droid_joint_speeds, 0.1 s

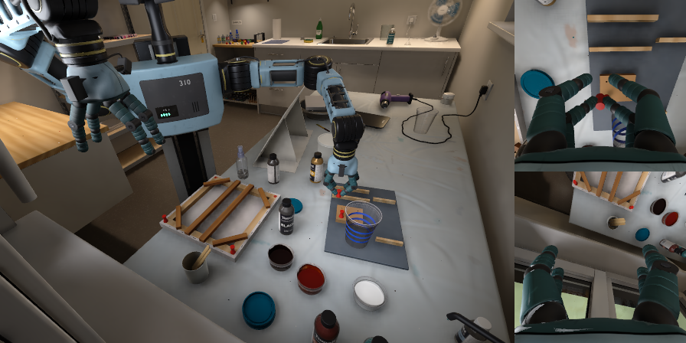R joints 138 18 -122 67 136 -97 -21, 509 -122 407, 0 0 -100, 50 87 0, 112, tips 19 -66 131, 19 66 131, -19 66 131, -19 -66 131. L joints 97 66 -110 88 89 -81 -108, 480 417 95, -6 10 -99, 65 76 4, 21, tips 18 19 131, 19 -19 131, -19 -10 129, -19 10 129. Torso joints 643. Base. Camera 972 -19 602, -78 26 -57, 35 93 -6

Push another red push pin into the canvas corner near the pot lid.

[0.01, -0.01, 0.00, 0.01, 0.00, 0.00, 0.01, 0.00, 0.000, 0.000, 0.000, 0.000, 0.000, 0.000, 0.000, 0.000, 0.000, 0.000, 0.000, 0.000, 0.06, 0.31, -0.02, 1.22, -0.55, -0.07, 0.58, 0.81, 0.000, 0.000, 0.000, 0.000, 0.000, 0.000, 0.000, 0.000, 0.000, 0.000, 0.000, 0.000, 0.000, 0.000, 0.000, 0.00]
